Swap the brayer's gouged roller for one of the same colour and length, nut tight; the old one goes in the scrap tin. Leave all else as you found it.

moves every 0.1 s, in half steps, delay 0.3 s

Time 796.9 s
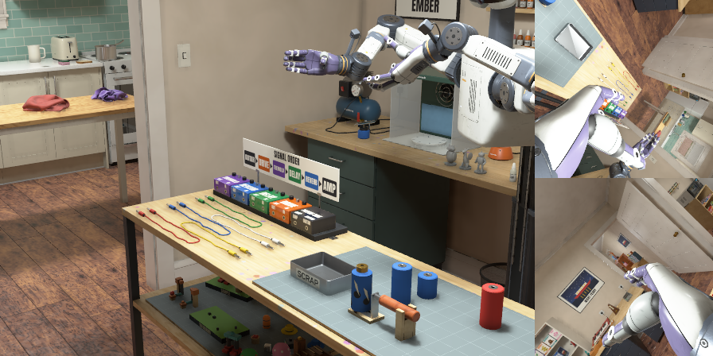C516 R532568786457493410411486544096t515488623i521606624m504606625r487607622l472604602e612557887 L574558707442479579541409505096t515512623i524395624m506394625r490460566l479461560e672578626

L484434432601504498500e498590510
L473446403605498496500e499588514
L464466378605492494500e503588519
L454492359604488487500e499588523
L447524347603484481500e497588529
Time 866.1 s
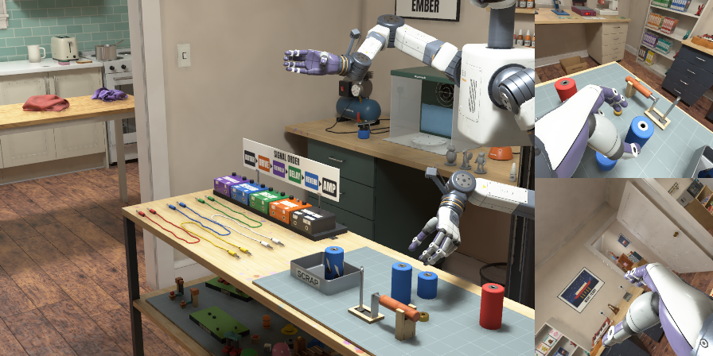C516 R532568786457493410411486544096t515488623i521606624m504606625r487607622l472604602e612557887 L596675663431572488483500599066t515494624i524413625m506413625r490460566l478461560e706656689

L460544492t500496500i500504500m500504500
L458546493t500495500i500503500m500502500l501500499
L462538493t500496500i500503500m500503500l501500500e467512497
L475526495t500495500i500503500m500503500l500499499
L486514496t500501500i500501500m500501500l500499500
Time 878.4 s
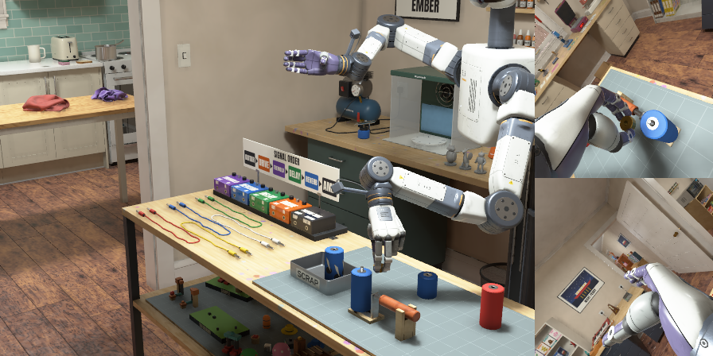C516 R532568786457493410411486544096t515488623i521606624m504606625r487607622l472604602e612557887 L564671645500600500490500599020t515470624i524435625m506435625r490458557l478459551e640649667

L492510502
L500510500
hold
hold
hold
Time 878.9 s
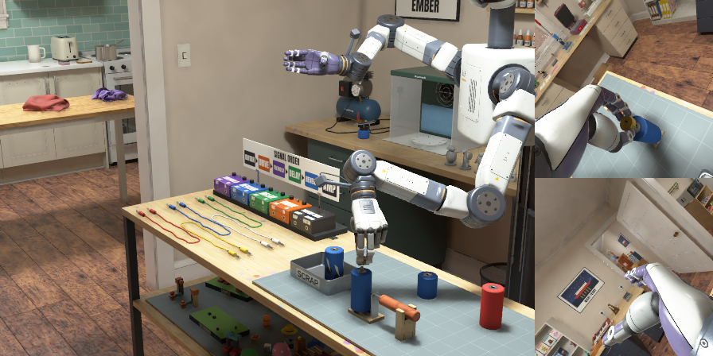C516 R532568786457493410411486544096t515488623i521606624m504606625r487607622l472604602e612557887 L558671647500600500490500599020t515470624i524435625m506435625r490457556l478458550e635648669

L500502500
L498504501
L499508503
L499510503
L501510502
L500510500
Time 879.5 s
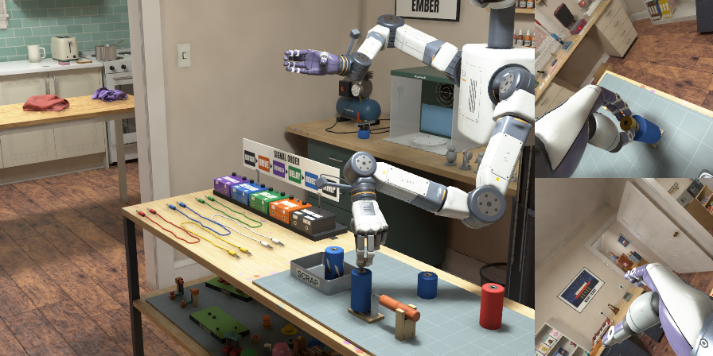C516 R532568786457493410411486544096t515488623i521606624m504606625r487607622l472604602e612557887 L558672647500600500490500599020t515470624i524435625m506435625r490457556l478458550e635648669

L500510500
L500508500500508500500
L500504500500546500500
L502502499500588500500
L504502498500616500500t500486496i498508498e602480418
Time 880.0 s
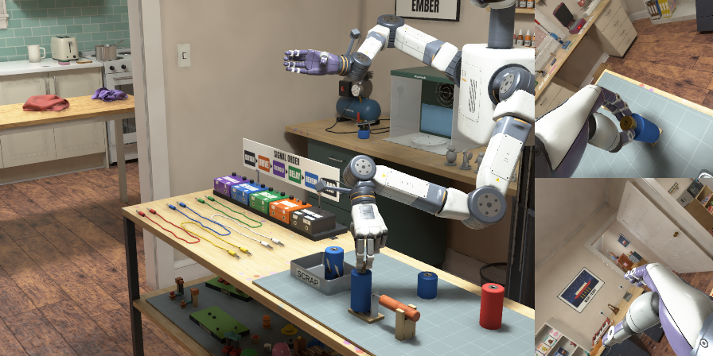C516 R532568786457493410411486544096t515488623i521606624m504606625r487607622l472604602e612557887 L558674647500600500491500600020t515470624i524435625m506435625r490457556l478458550e636649670

L504502500502622499500
L502502499502624499500
L502502499500624500500
L502502499501620502500
L501502497501616502500
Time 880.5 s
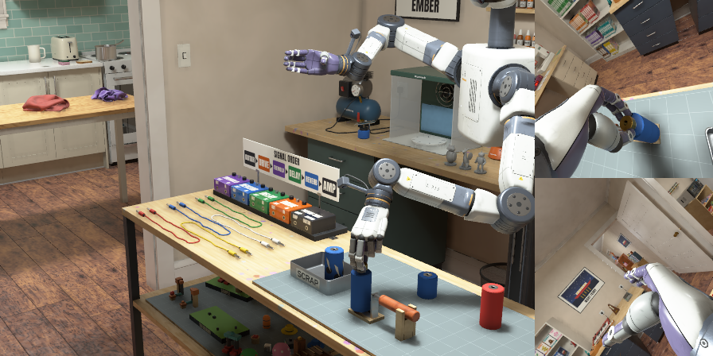C516 R532568786457493410411486544096t515488623i521606624m504606625r487607622l472604602e612557887 L558674647501600500564500577020t516470624i524435625m506435625r490457556l478458550e656643653

L499502498503610501500
L499502498503606501500e485422451
L500502496502602499500t498485496e466436466
L499502494500598500500
L498502496500600500500
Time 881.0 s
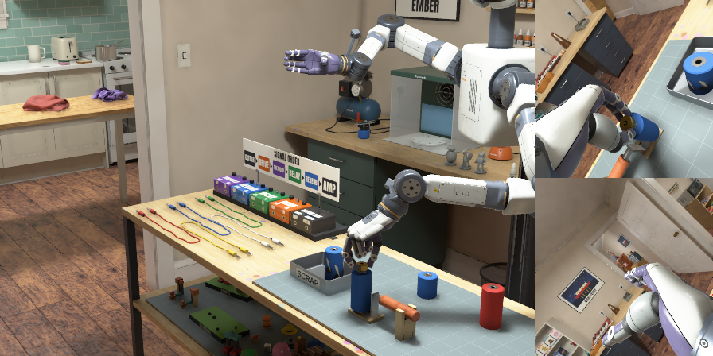C516 R532568786457493410411486544096t515488623i521606624m504606625r487607622l472604602e612557887 L558674647501600500599499489020t516470624i524435625m506435625r490457556l478458550e663626638

L498504496503608501500
L498504496502618499500
L496504497500622500500
L497502499499618498500
L497500499499582498500
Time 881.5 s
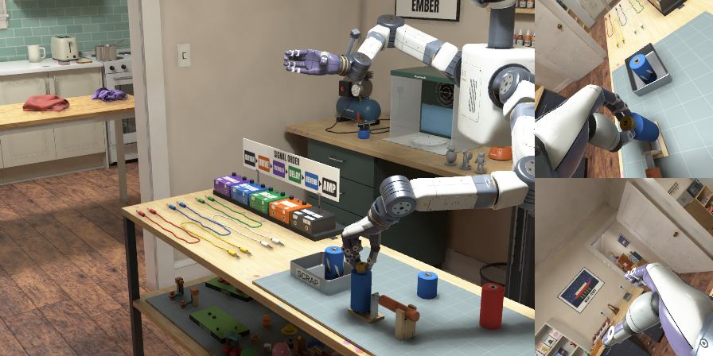C516 R532568786457493410411486544096t515488623i521606624m504606625r487607622l472604602e612557887 L558674646500600500556500417020t515470624i524435625m506435625r490457556l478458550e645623640

L498500501499540498500
L500502500499510498500
hold
hold
Lt499492498i499504499m500504499
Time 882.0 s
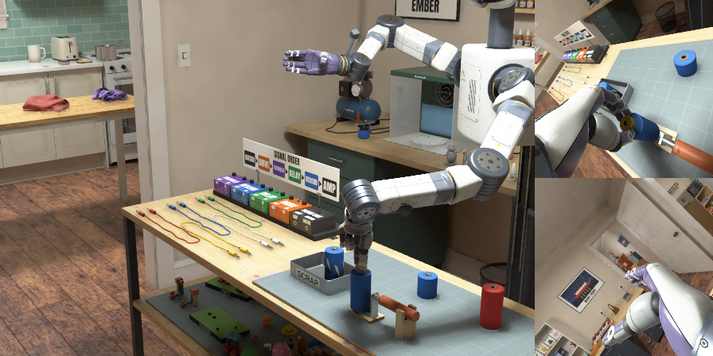C516 R532568786457493410411486544096t515488623i521606624m504606625r487607622l472604602e612557887 L558674646499600500491500400020t515470624i524435625m506435625r490457556l478458550e627620647

Lt500499500i500501500m500501500
Lt500502500i500498500m500498500
Lt500504500i500496500m500496500
Lt500505500i500494500m500494500r500501502l500501501
Lt500505500i500495500r500501504l500501503
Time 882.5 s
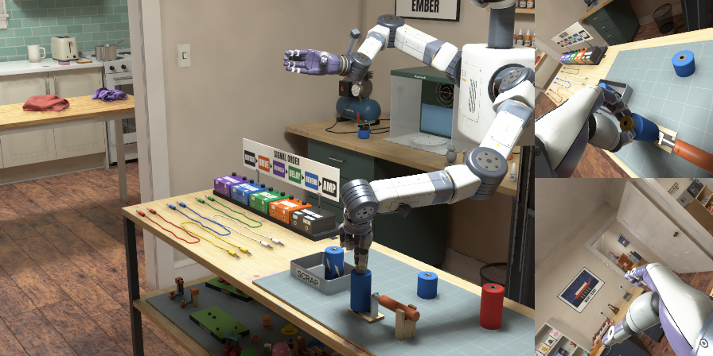C516 R532568786457493410411486544096t515488623i521606624m504606625r487607622l472604602e612557887 L558674646500600500491500400023t515472625i524434626m506434625r490457556l478458550e627620648

Lt500503500m500498500l501502506
Li500500499r500501506l500501504
L500500500500480500500t500501500i500499500m501499500l500500502
L502500499500440500500i500499500r500501505l500500502
L504500498500404500500i500499500r500501503
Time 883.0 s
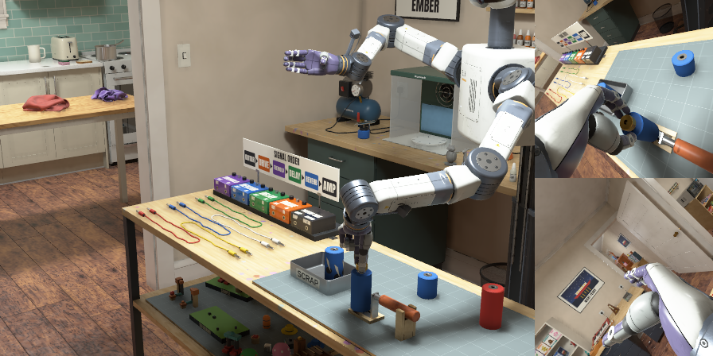C516 R532568786457493410411486544096t515488623i521606624m504606625r487607622l472604602e612557887 L557675646500600500491500400034t515477624i524428625m506429625r490459561l478460555e627620648

L504500498500388500500r500500502e622514453
L503498501501386502500r500500501l501500502
L502496504501390502500
L500498504501394502500
L498500505501398502500l500501501e568504491
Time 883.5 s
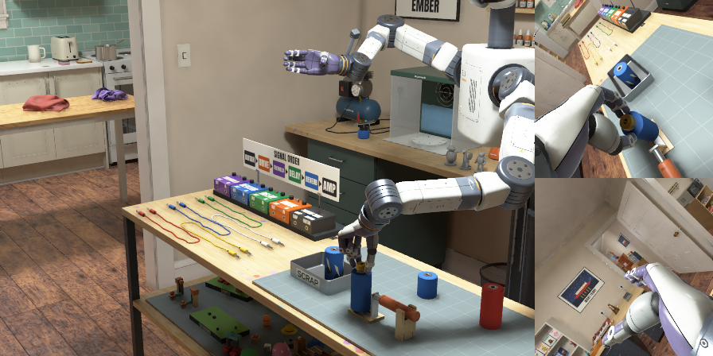C516 R532568786457493410411486544096t515488623i521606624m504606625r487607622l472604602e612557887 L558675646501600499560499420035t515478624i524428625m507428625r490460566l478460558e648623639

L498500505501400502500t500495500i500504500m500505500e548550522
L499500503501398502500i500509500e530588552
L500500500500392500500t500495500i500504500m500505500e510592561
L499500498500388500500t500496500i500504500m500505500
L499500498498388501500i499500500m500502499
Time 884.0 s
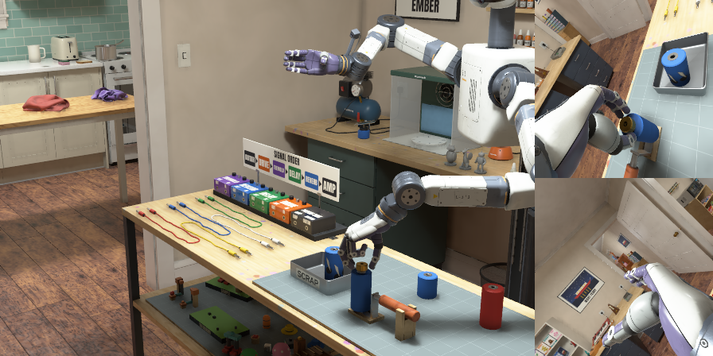C516 R532568786457493410411486544096t515488623i521606624m504606625r487607622l472604602e612557887 L558674647500600500600500494028t515474624i524431625m507431625r490460566l478461559e663629640

L498498501498414501500t501492498i499503499m499504498r500500498l501499498
L499500503499452498500t502486496i499506499m499505498r500500497
L500500500499516498500t503485495i500507498m500506498l501499497
L500500500501570497500t503485496i499508498m500507498r500500497
L502500499499602498500t502490497i499507498m500505498r500500497l500500498
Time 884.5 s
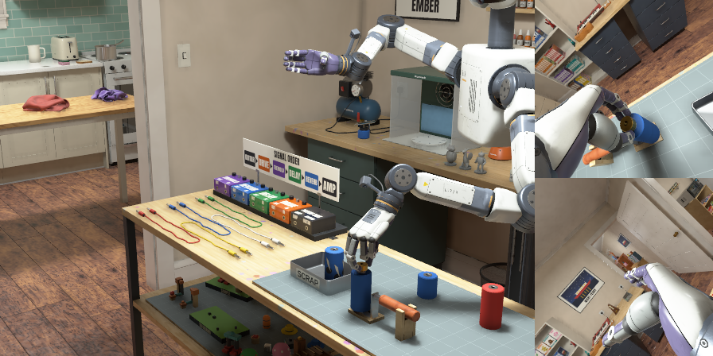C516 R532568786457493410411486544096t515488623i521606624m504606625r487607622l472604602e612557887 L558674647499600500577501564022t514471624i523434625m506434625r490460564l479460558e659644653

L502500499500610500500m500505499l500500498
L500500500500608500500t501487496i499507498r500500497l500500498e501442456
L497500499502606499500t501485496i499508498m500505498l500499498
L498500501502606499500t500485496r500499497l500499498
L499500498502608499500m500505498l500499498
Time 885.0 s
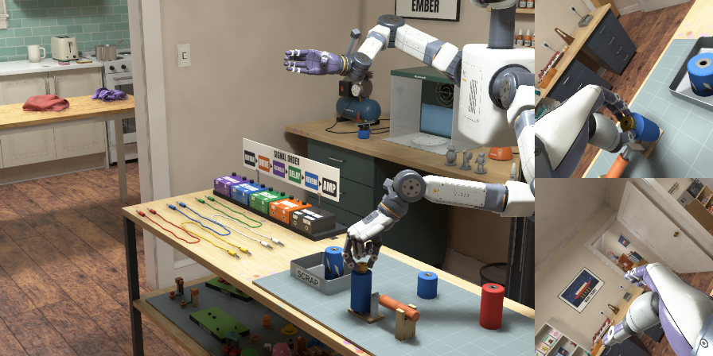C516 R532568786457493410411486544096t515488623i521606624m504606625r487607622l472604602e612557887 L558674646500600499600500494021t516471624i523434625m506436625r490460560l479460555e664631641

L500500500501610502500r500499498l500499498
L498500501501614502500t499486496r500499498
L498500501500614500500
L498500501500616500500
L500500500500598500500t500492498i500505499m500503499
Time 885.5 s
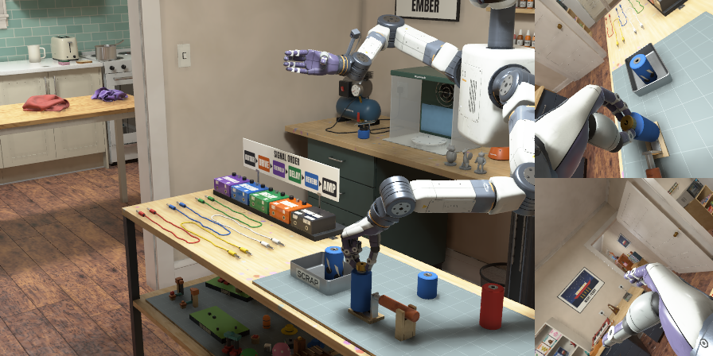C516 R532568786457493410411486544096t515488623i521606624m504606625r487607622l472604602e612557887 L558674646500600500556500417021t516471624i523434625m506436625r490459557l478458552e647627642

L500498500499562498500t500499500i500501500m500501500
L500500500497508499500t500502500i500498500m500498500r500500501
L502502499497446499500t500504500i500496500m500496500
L504502498500402500500t500506500i500494500m500493500r500501502l500501501
L504500498500382500500i500496500r500500504l501502503e625524458
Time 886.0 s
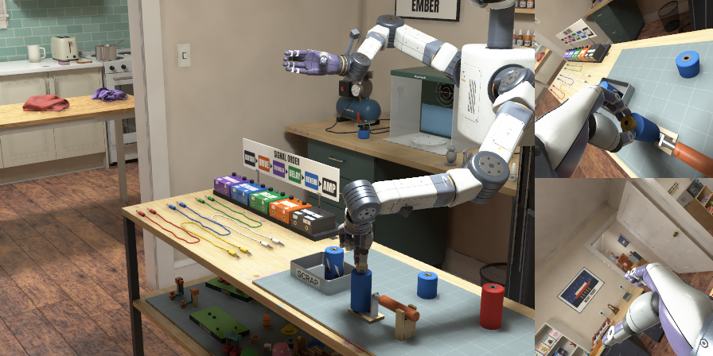C516 R532568786457493410411486544096t515488623i521606624m504606625r487607622l472604602e612557887 L557674646500600500496500400023t516473624i524434625m506435625r490458556l478458551e628622648

L502498499500378500500t500503500r500501503l501503504
L501498502501380502500r499499505l500501505
L498498505501382502500r500501505e590534502
L498498505499386503500t499500500l500500503e563574541
L499500503499384503500r500501503e539586561
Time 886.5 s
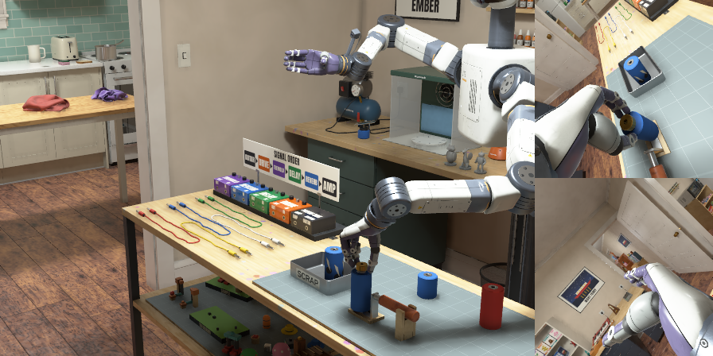C516 R532568786457493410411486544096t515488623i521606624m504606625r487607622l472604602e612557887 L558675646501600500583499444035t516478624i524428625m506428625r490459562l478461556e654626639

L500500500499380503500l501500502
L499498498498378501500e490568566
L499498498498378501500
L498498501498376501500t500495500i500505500m500504500
L496500502498378501500
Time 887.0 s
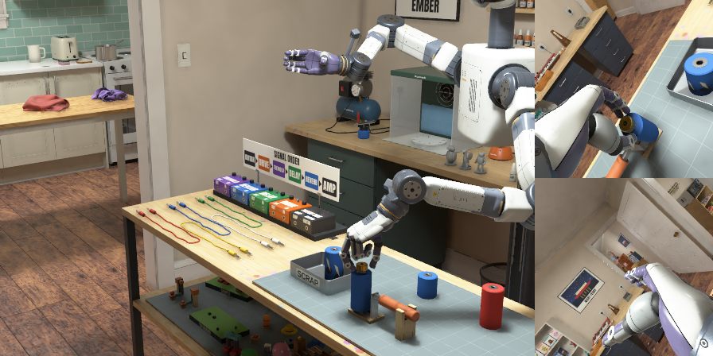C516 R532568786457493410411486544096t515488623i521606624m504606625r487607622l472604602e612557887 L558675646501600501592499539035t515478624i524428625m506428625r490460566l479461559e662643651

L496498502497378499500t500495500i500505500m500504500
L498498501499378498500t500496500i500505500m500504500
L498498501499390498500t500501500m500504500
L499500503497424499500t501496499i500501500m500501500
L499500503497476499500t501490498i499503499m500502499r500500497l500500498e476494510
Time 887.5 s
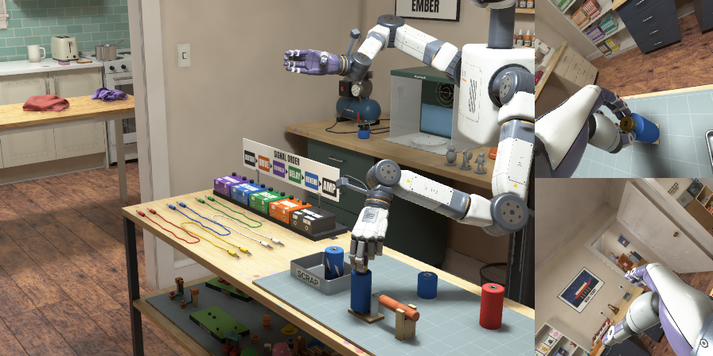C516 R532568786457493410411486544096t515488623i521606624m504606625r487607622l472604602e612557887 L558674646499600501525499597025t515473624i524434625m506433625r490460566l479461559e643653672

L500500500499542498500t502486496i499504498m500504498
L504500498499592498500m500506497r500500497l501500497
L504500498500618500500t500487496i499507498m500508497r500500497e601494421
L504498498500624500500t499486496i499508498r500500497l501499498
L501498497500626500500r500500497l500500498
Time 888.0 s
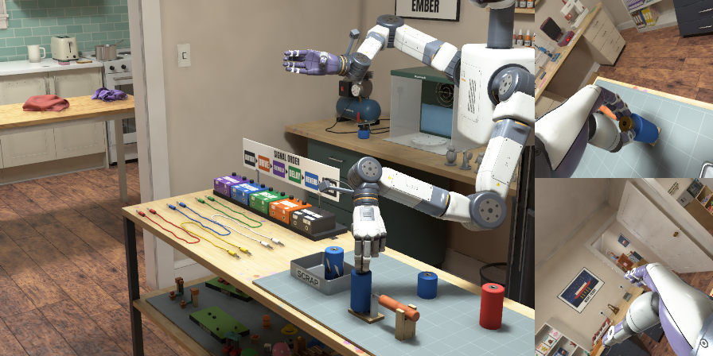C516 R532568786457493410411486544096t515488623i521606624m504606625r487607622l472604602e612557887 L557675647500600500521500598021t517470624i524435625m506434625r490460563l479461557e642653673

L501500497501624502500t498486496r500500497l500500498
L501498497501624502500l500500498
L503498496501624502500r500499497l500499498
L500498496501620502500
L498498496501616502500
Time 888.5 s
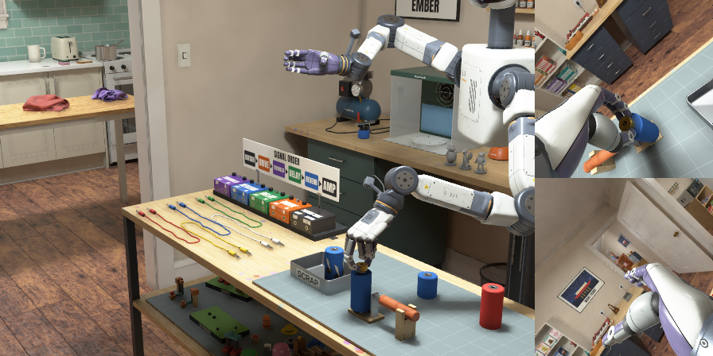C516 R532568786457493410411486544096t515488623i521606624m504606625r487607622l472604602e612557887 L558675647501600500595499531020t516471624i524436625m506435624r490460559l479460554e661644652

L498500496503612501500t498486496r500499499l500499498e453450471
L498500496503612501500
L498498496503614501500
L496500497501620502500i499506498r499499499
L496500497501624502500
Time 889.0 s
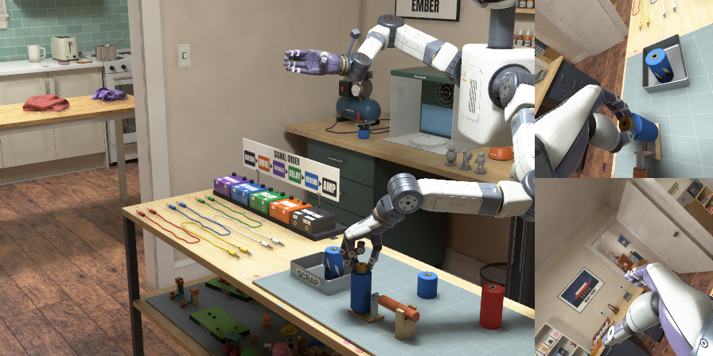C516 R532568786457493410411486544096t515488623i521606624m504606625r487607622l472604602e612557887 L558675646501600499579499439020t516471624i524436625m507434625r490459557l478459551e655630642

L497498499501624502500t499488497i499505499m500506498
L498498501502594499500t500495499i500502500m500503499
L496498502502552499500t500501500i500499500m500499500r501501501
L498498501500522500500t500502500i500497500m500497500
Lt499504500i500495500m500495500
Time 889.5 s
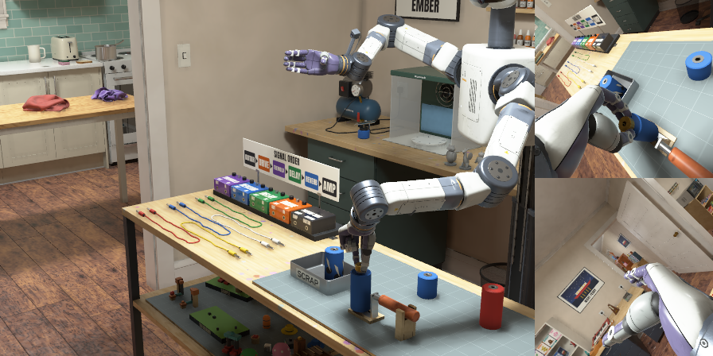C516 R532568786457493410411486544096t515488623i521606624m504606625r487607622l472604602e612557887 L558675646500600500495500400021t515471624i524436625m507434625r490458556l478458551e628623649

Lt499505500i500493500m500494500r500500503l500501503
Li500493500m500497500r500501504
Li500496500l500502506
L500500500500482500500i500499500r499500505l500501504
L501500502500440500500i500501500r499500504
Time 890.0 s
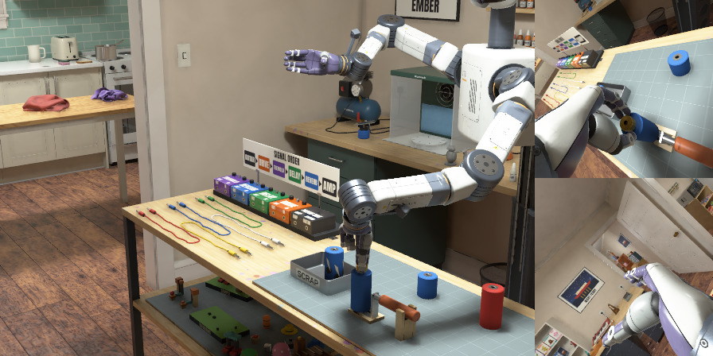C516 R532568786457493410411486544096t515488623i521606624m504606625r487607622l472604602e612557887 L558675646500600500486500401034t515477624i524428625m507428625r491460560l478459553e625621650

L502502499500400500500l501500502
L504500498500380500500r500500502
L504498498501378502500r500500502l501500502
L503498501501380502500
L500498504501382502500e596526494
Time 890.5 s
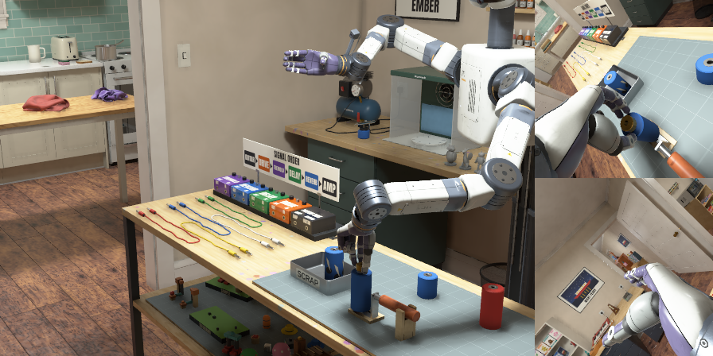C516 R532568786457493410411486544096t515488623i521606624m504606625r487607622l472604602e612557887 L558675646501600499549499413035t515478624i524428625m507428625r490460565l479461558e641628645

L498498505501386502500e569554527
L499500503501386502500e547566545
L500502500501384502500
L498500501498382501500
L499500503498380501500e471564572
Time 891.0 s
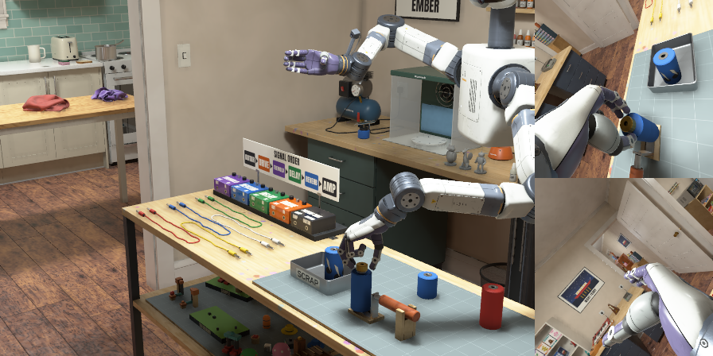C516 R532568786457493410411486544096t515488623i521606624m504606625r487607622l472604602e612557887 L558675647501600500599499483035t515478624i524428625m507428625r490460566l479460559e662637646

L496500502497378499500t500496500i500504500m500504500
L498502501499378498500
L496500502499376498500t500496500i500504500
L499500503499376498500t500496500i500504500m500504500
L497500504499380498500t500496500i500504500
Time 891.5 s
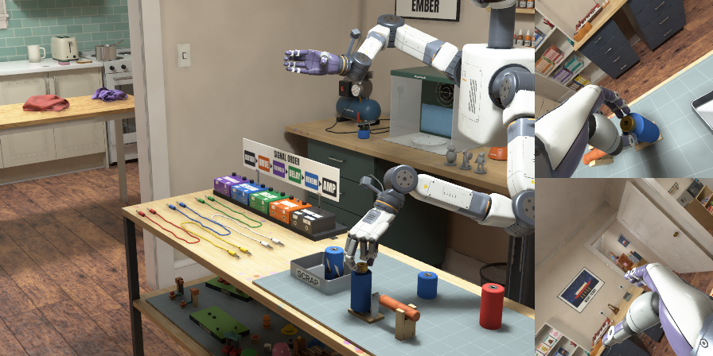C516 R532568786457493410411486544096t515488623i521606624m504606625r487607622l472604602e612557887 L558675646500600501567500574029t515475624i524431625m507431625r490460566l479460559e654651663

L497500504499412498500t500496500i500504500m500504500
Lt501497499i499500500m499500500
L501500502500524496500t502492498i499502499m499503499r500500498l500500498e519500481
L503502501501580497500t502486496i499505498m499507497r500500497
L504502500500614500500i499506498l501500497
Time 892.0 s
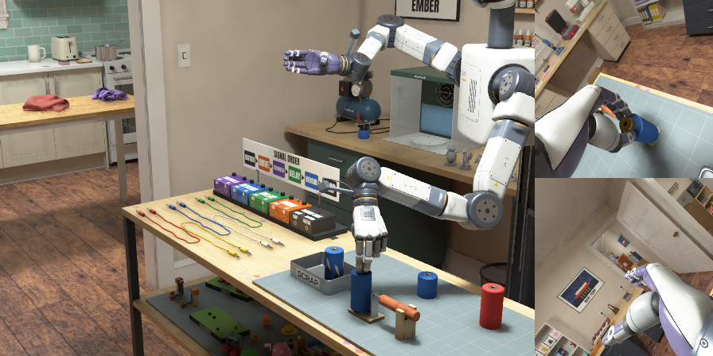C516 R532568786457493410411486544096t515488623i521606624m504606625r487607622l472604602e612557887 L557675647499600500493500600023t515472624i524435625m506434625r490460566l479460559e635653679

L504500498500622500500t499487496i499507498m500508497r500500497e602484416
L502500499500624500500r500500497l501499498
L501500497500624500500t497487497l500500498
L502500499501626502500r500500497l500500498
L501500497501624502500t497487496l500500498
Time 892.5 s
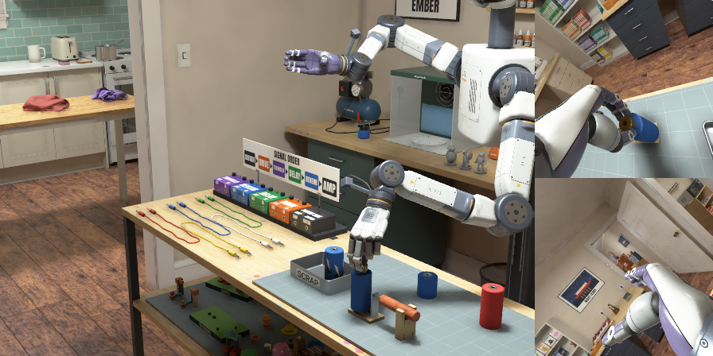C516 R532568786457493410411486544096t515488623i521606624m504606625r487607622l472604602e612557887 L558675647501600500577500564020t517470624i523436625m505435624r490460561l479460555e654651662

L501500497501620502500e509434436
L498500496501616502500i500505499r500499498l500499498
L498500496503616501500e458442459
L498500496503616501500
L498500496503620501500r500499498l500499499
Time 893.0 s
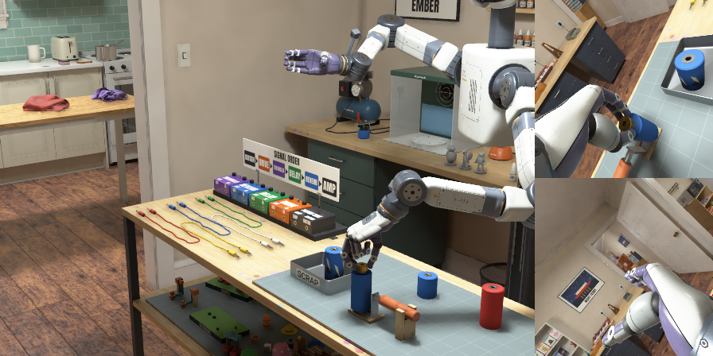C516 R532568786457493410411486544096t515488623i521606624m504606625r487607622l472604602e612557887 L558675647501600499597499477020t515470624i523436625m505435625r490460559l479460553e661636645

L497500499501622502500
L496500500500624500500
L496500500500624500500r500499500
L496498502502600499500t499494499i499502500m500503499
L497498504502560499500t500501500i500499500m500499500r500501500
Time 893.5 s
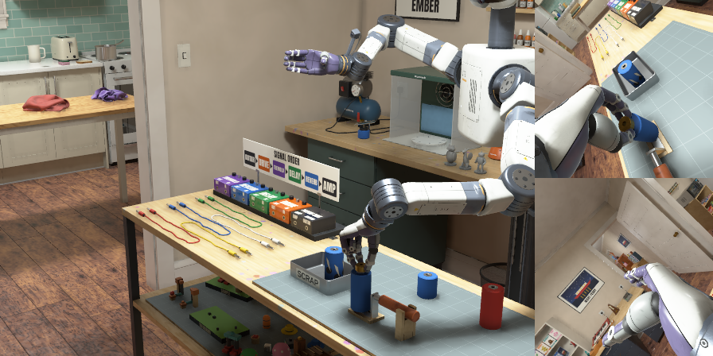C516 R532568786457493410411486544096t515488623i521606624m504606625r487607622l472604602e612557887 L558675646500600499524499403020t515471624i524437625m506435625r490459556l478458551e640627645

L499500503501498497500t500502500i500498500m500498500r500501500
L501502502500436500500t500504500i500495500m500495500
L504502498500394500500t499505500i500493500m500494500r500501502l500501502
L504498498500380500500t499505500i500494500m500496500r500501503l501502503
L502496499500378500500t499503500r499499505l501502506
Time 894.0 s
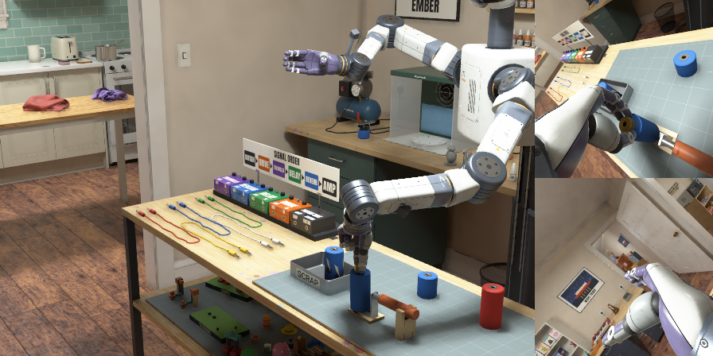C516 R532568786457493410411486544096t515488623i521606624m504606625r487607622l472604602e612557887 L557675646500600500507500400026t516474624i524434625m505432625r490459557l478458551e631624648

L499498503501380502500t500501500r500500506l500500504
L498500505501384502500m501500500l500501502e588538507
L498500505501388502500r500501504l500500502e561562538
L501500502499386503500e539570552
L499500498498384501500l500500502
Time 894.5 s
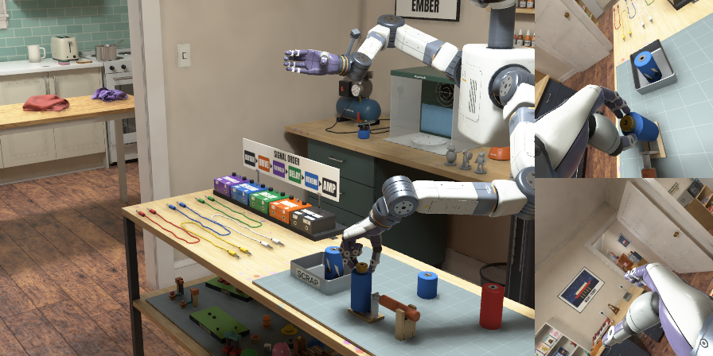C516 R532568786457493410411486544096t515488623i521606624m504606625r487607622l472604602e612557887 L558675647501600500592499461035t515478624i524428625m506428625r490460564l478460557e658632642

L499500498498382501500
L497500499500380500500
L498500501500376500500t500496500i500504500m500504500l501500501
L496500502499376498500
L496500502498376496500t500496500
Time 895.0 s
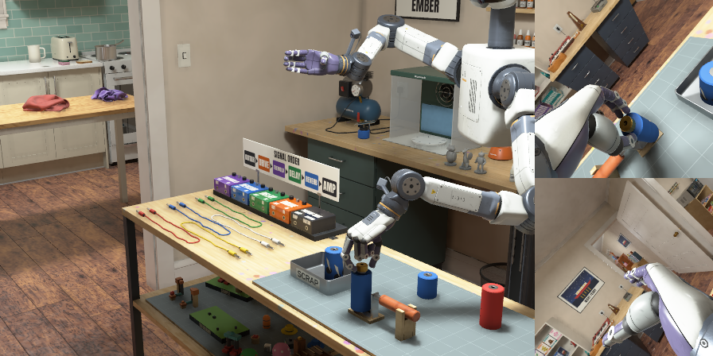C516 R532568786457493410411486544096t515488623i521606624m504606625r487607622l472604602e612557887 L558675647500600501589500546035t515478624i524428625m506428625r490460566l478461559e660647656

L496500502498376496500t500496500i500504500m500504500
L497500504498388496500
L498500505499426498500t500499500i500504500m500504500
L499500503499476498500t500497499i499500500m500501500
L503500501499542498500t501491498i499502500m500504499r500499498l500500498
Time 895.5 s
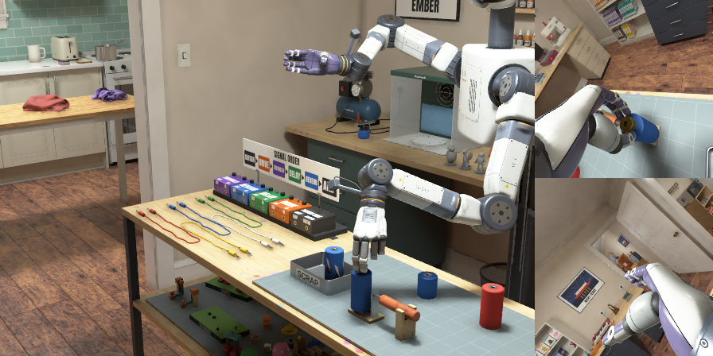C516 R532568786457493410411486544096t515488623i521606624m504606625r487607622l472604602e612557887 L558675647499600501506499600024t515473624i524434625m506434625r490460566l479461559e639654677

L503500501499592498500t501486496i499505498m499506497r500500497
L503500501499618498500m499507497l500500497e601496421
L502500499500624500500t499486496i499507498m500508497r500500497
L501500497500626500500r500500497l501499498
L501500497500624500500r500500497l501499498
